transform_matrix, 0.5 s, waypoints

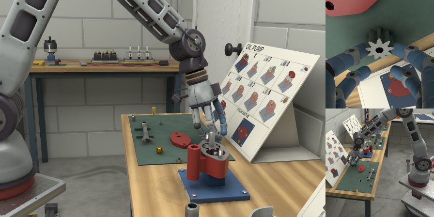R 631 -470 35, 0 -36 -93, 100 -1 1, 29, tips 19 -22 147, 18 23 147, -18 23 146, -18 -22 147. Camera -215 -723 343, 87 42 -26, 44 -90 2
matrix: 0.011 1.000 0.004 0.631 0.933 -0.008 -0.360 -0.470 -0.359 0.008 -0.933 0.035; gripper: 0.029; thumb: 0.019 -0.022 0.147; index: 0.018 0.023 0.147; middle: -0.018 0.023 0.146; ring: -0.018 -0.022 0.147

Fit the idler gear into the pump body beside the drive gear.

matrix: 0.010 1.000 0.004 0.631 0.933 -0.008 -0.359 -0.470 -0.359 0.008 -0.933 0.035; gripper: 0.010; thumb: 0.019 -0.008 0.142; index: 0.018 0.002 0.139; middle: -0.018 0.003 0.140; ring: -0.018 -0.002 0.140
